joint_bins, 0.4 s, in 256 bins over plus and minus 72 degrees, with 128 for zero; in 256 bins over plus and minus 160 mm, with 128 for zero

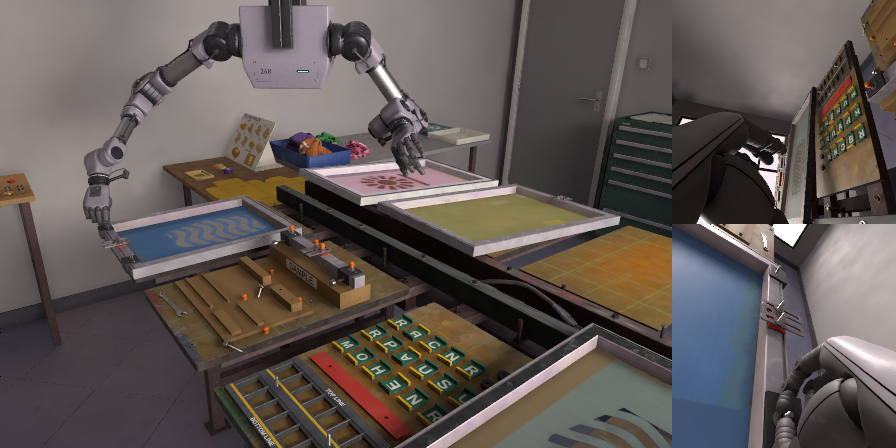R joints -29 59 87 87 -27 -41, 308 -567 35, -1 0 -100, 96 29 -1, 0, tips 15 38 107, 22 56 110, 5 44 68, -11 40 60, -27 37 55. L joints -24 35 132 -11 -51 4, 427 414 282, 42 53 -74, -90 36 -26, 96, tips 15 12 123, 26 -105 124, 5 -106 125, -16 -106 122, -40 -102 103. Torso joints 707. Base. Camera 1821 336 668, -93 -9 -36, -10 100 0

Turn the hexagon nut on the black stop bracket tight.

123 114 134 41 133 232 0 128 128 128 128 128 128 128 128 125 128 129 127 128 129 126 128 128 128 128 128 128 255 128 128 128 128 128 128 128 128 128 128 128 128 128 128 128 128 128 128 128
